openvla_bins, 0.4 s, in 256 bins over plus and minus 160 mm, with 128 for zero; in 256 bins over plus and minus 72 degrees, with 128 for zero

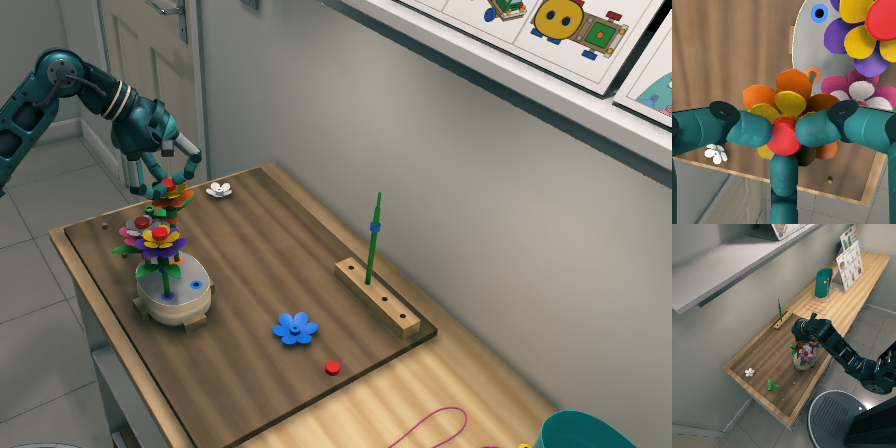R -274 -62 1033, 17 72 67, -97 23 0, 18, tips 0 -17 136, 15 9 136, -15 9 136. Base. Camera 1634, 7 -79 -61

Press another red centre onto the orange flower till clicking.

128 127 134 128 128 128 6 128 128 128 128 128 128 128 128 128 128 128 128
